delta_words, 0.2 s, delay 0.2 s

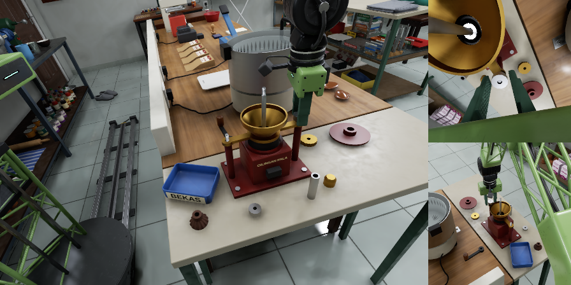R 162 318 455, 0 100 0, 5 0 100, 36. Base. Camera 461, -8 62 78, 99 13 0

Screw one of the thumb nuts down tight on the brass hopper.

R right 0 ccw 39 B500500500
